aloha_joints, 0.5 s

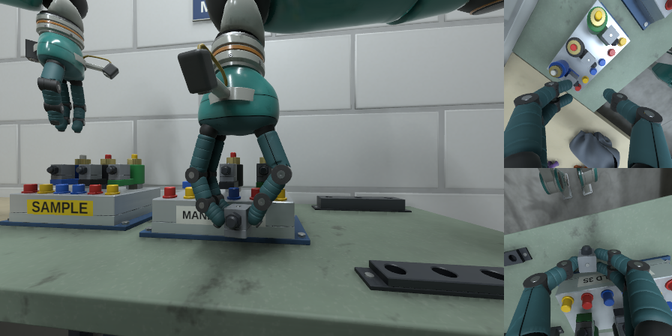R joints 136 39 -84 111 109 -80 19, 367 44 57, -1 0 -100, 17 99 0, 19, tips 0 -19 145, 12 17 146, -12 17 146. L joints 130 98 -76 96 -70 109 -110, 463 397 194, 1 0 -100, -77 -63 -1, 45, tips 0 31 145, 12 -31 147, -12 -31 146. Torso joints 370. Base. Head 6 0. Camera 183 9 105, 99 10 0, 10 -99 0
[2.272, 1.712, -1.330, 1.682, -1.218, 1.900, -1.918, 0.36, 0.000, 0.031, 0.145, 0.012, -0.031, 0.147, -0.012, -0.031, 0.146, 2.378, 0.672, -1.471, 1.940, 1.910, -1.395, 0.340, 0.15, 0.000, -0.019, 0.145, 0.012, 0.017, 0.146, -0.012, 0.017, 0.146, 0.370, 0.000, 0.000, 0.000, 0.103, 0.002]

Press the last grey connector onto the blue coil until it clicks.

[2.271, 1.712, -1.331, 1.682, -1.219, 1.898, -1.919, 0.36, 0.000, 0.032, 0.145, 0.012, -0.031, 0.147, -0.012, -0.030, 0.146, 2.467, 0.552, -1.407, 1.570, 2.014, -1.558, 0.066, 0.03, 0.000, 0.006, 0.132, 0.012, -0.004, 0.138, -0.012, -0.003, 0.138, 0.370, 0.000, 0.000, 0.000, 0.103, 0.000]
